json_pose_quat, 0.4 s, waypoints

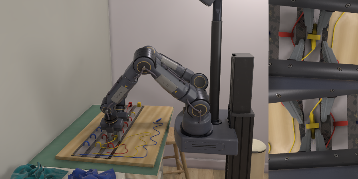R 481 121 841, 1 37 -93, 100 -2 0, 10. L 482 165 841, 0 -38 -92, -100 2 -1, 41. Base. Camera 64 1595 1478, 20 -95 -25, -98 -20 -3
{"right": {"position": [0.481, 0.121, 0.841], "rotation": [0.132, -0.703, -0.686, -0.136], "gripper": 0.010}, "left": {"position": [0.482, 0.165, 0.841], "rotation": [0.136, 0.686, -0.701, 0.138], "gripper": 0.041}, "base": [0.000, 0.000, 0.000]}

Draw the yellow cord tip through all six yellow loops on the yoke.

{"right": {"position": [0.481, 0.100, 0.841], "gripper": 0.001}, "left": {"position": [0.482, 0.143, 0.844]}}
